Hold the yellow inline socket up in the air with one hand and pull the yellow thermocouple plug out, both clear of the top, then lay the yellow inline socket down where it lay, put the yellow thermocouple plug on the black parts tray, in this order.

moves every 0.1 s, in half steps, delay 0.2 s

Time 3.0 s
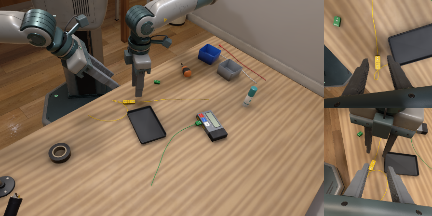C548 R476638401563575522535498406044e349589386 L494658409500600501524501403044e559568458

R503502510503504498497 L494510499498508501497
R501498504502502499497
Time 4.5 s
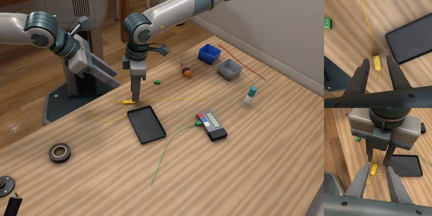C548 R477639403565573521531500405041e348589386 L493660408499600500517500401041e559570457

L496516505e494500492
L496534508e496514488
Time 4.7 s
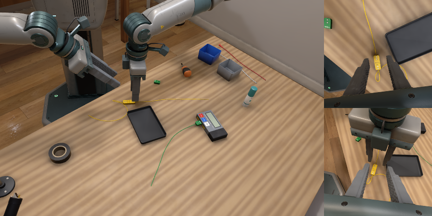C548 R477639403565573521531500405041e348589386 L493660408499600500517500401041e559570457

L494548509e495520484
L495554506500502500500
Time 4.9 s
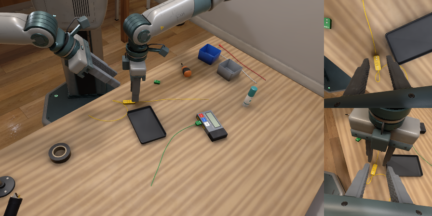C548 R477639403565573521531500405041e348589386 L492663409500600500517500401041e558570457

L496544505
L498530504
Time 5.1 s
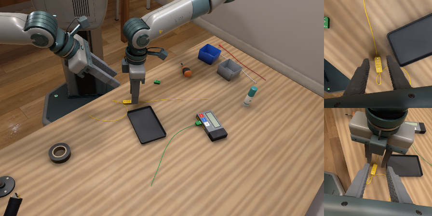C548 R477639403565573521531500405041e348589386 L492667409499600500517500401041e558572455

L497514502
hold
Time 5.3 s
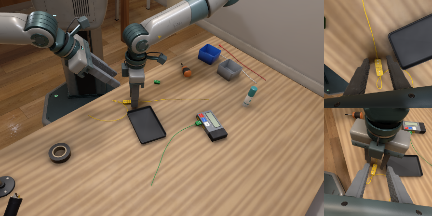C548 R477639403565573521531500405041e348589386 L492670409499600500516500401041e558574454

hold
L498500501499500498460
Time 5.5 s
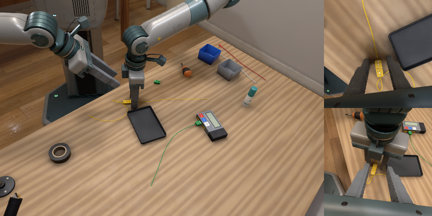C548 R477639403565573521531500405041e348589386 L492671409499600500516500401041e558574454

hold
hold
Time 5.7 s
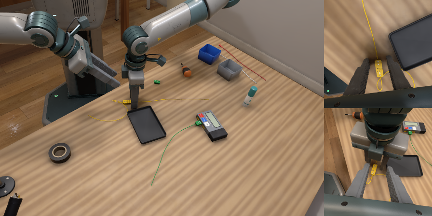C548 R477639403565573521531500405041e348589386 L492671409500600500516500401040e558574454

hold
hold
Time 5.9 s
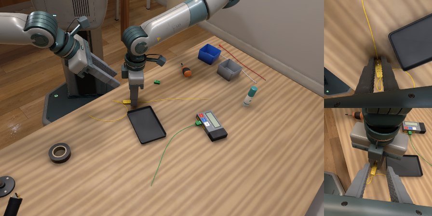C548 R477639403565573521531500405041e348589386 L492671409500600500516500401016e558574454

hold
L498486501
L498472501
L498446501500496500500
L498426501500492500500
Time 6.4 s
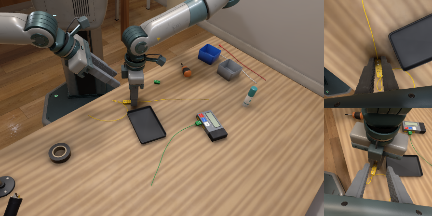C548 R477639403565573521531500405041e348589386 L492671409500600500516500401016e558574454

L497412502500484500500
L500412503500480500500e494454519
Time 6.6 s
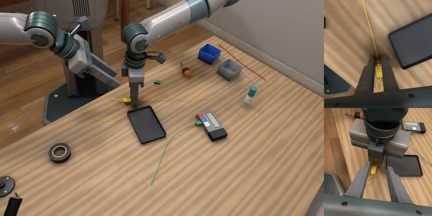C548 R477639403565573521531500405041e348589386 L492667409500600500517500401016e558571456

L498428501500478500500
L498448501502482499500
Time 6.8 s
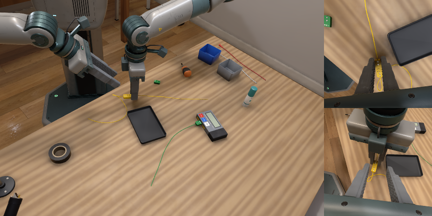C548 R477639403565573521531500405041e348589386 L492659409500600499521499402016e558568458

L498470501
hold
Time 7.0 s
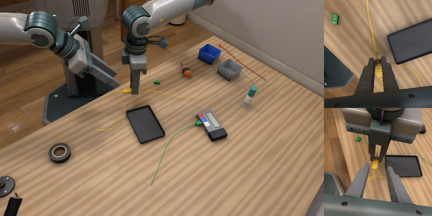C548 R477639403565573521531500405041e348589386 L492654409500600499527499404016e558565459

L498494501500498500500
hold
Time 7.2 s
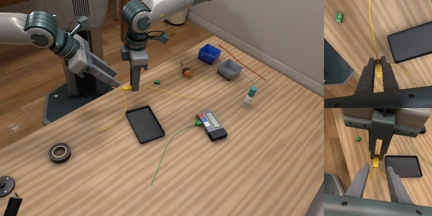C548 R477639403565573521531500405041e348589386 L492652409500600500530500405016e558564459

hold
R506506508
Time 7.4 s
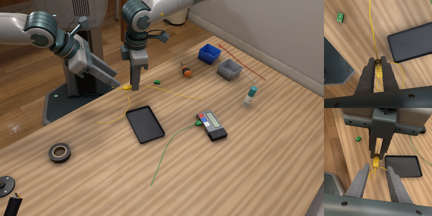C548 R477639403565573521531500405041e348589386 L492651409500600500530500405016e558564459

R517516513
R533534521
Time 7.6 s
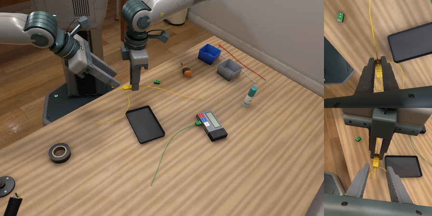C548 R477639403565573521531500405041e349589386 L492651409500600500531500405016e558564459

R542544524
R541544522
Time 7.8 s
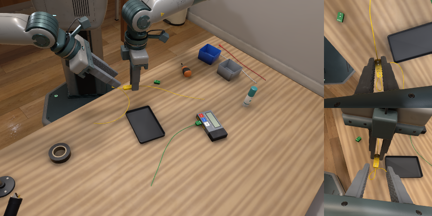C548 R479640404565573521531500405041e351590386 L492651409500600500531500405016e558564459

R535536517
R521524509
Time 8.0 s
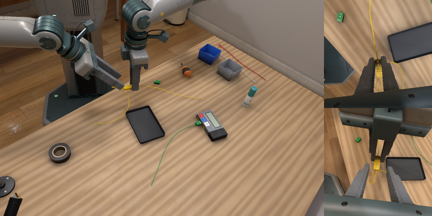C548 R482644406565573521531500405041e355592385 L492651409500600500531500405016e558564459

R512514506
R505506504
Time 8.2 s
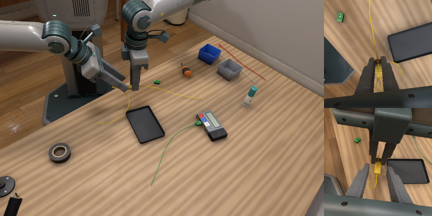C548 R485647407565573521531500405041e358593385 L492651409500600500531500405016e558564459

R501502504
hold
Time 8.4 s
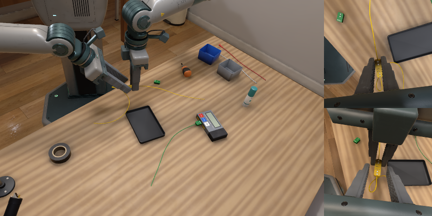C548 R486649407565573521531500405041e358593385 L492651409500600500531500405016e558564459

R497498502500500500460
hold
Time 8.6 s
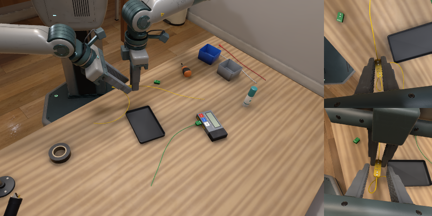C548 R487649408565573521531500405041e358593385 L492651409500600500531500405016e558564459

hold
R498498501
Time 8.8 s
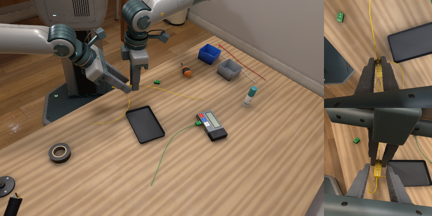C548 R486649408565573521531500405015e358593385 L492651409500600500531500405016e558564459

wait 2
R496498501
R492498499
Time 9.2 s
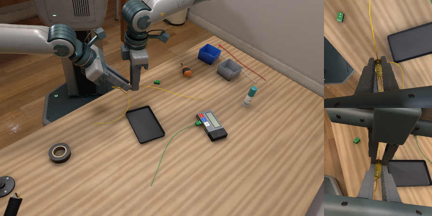C548 R487649408565573521531500405015e358594385 L492651409500600500531500405016e558564459

R486498498
R476498495
R457498489
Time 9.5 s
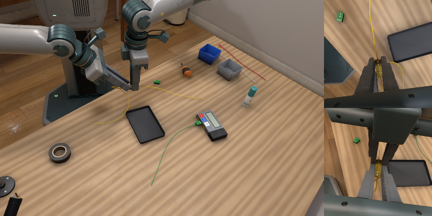C548 R486649408565573521531500405015e358594385 L492651409499600500531500405016e558564459

R441498484
R441498484
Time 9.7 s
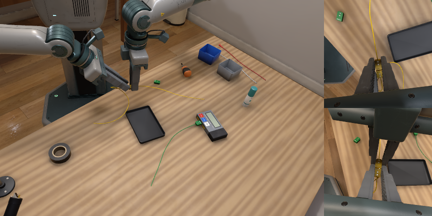C548 R484649407565573521531500405015e356594385 L492651409499600500530500405016e558564459

R455498489
R474498494
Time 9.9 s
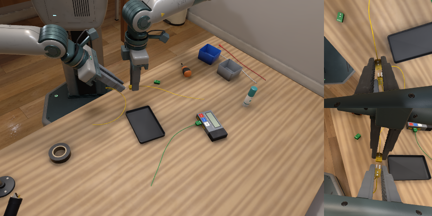C548 R479649405565573521530500405015e350594385 L492651409500600500531500405016e558564459

R486498498
hold
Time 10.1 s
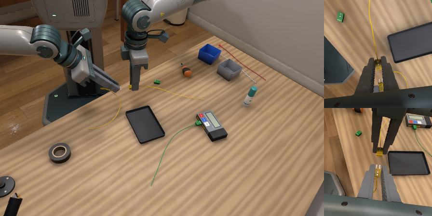C548 R476649404565573521530500405015e348595386 L492651409500600500531500405016e558564459

hold
hold
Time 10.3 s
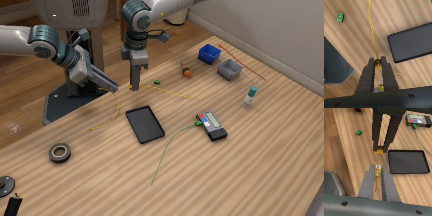C548 R476649404565573521531500405015e347595386 L492651409500600500531500405016e558564459

L498510501500506500500
L498528501500512500500
L498560501500522500500
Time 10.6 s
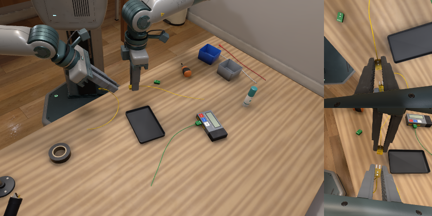C548 R476649404565573521531500405015e347595386 L492652409500600500530500405016e558564459

L498584501500526500500e502546476
Re503496500 L498592501500522500500e501548474
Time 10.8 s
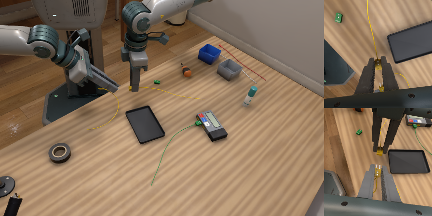C548 R476649404565573521531500405015e347595386 L492655409500600500525500403016e558566458

L498584504
L498558504
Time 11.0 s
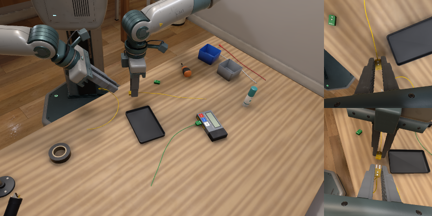C548 R476649404565573521530500405015e347595386 L492663409500600501518501402016e558570456

L498536504
hold
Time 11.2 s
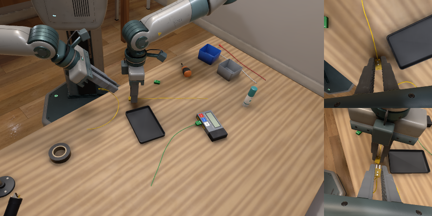C548 R476649404565573521531500405015e347594386 L492669409500600501516501401016e558573454

hold
hold
